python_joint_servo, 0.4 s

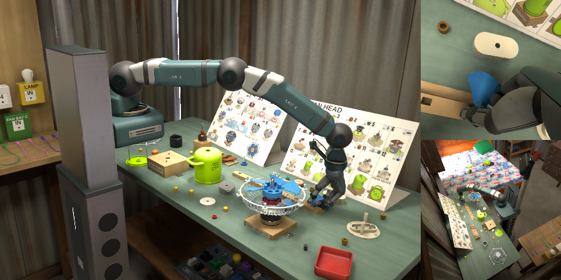R joints 52 79 45 56 -29, 438 -491 25, -55 24 -80, 73 -31 -60, 0, tips 42 34 123, 20 42 116, 5 40 64. Torso joints 713. Base. Camera -470 -1103 615, 58 74 -33, 79 -62 0
arm.servo_j([0.909, 1.375, 0.783, 0.983, -0.505])
arm.gripper.move(0.000)
arm.move_thumb(0.042, 0.034, 0.123)
arm.move_index(0.020, 0.042, 0.116)
arm.move_middle(0.005, 0.040, 0.064)
torso.move(0.713)
base.move(0.000, 0.000, 0.000)

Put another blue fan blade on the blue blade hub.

arm.servo_j([0.907, 1.383, 0.776, 0.983, -0.504])
arm.move_thumb(0.041, 0.037, 0.123)
arm.move_index(0.020, 0.041, 0.116)
arm.move_middle(0.006, 0.040, 0.064)
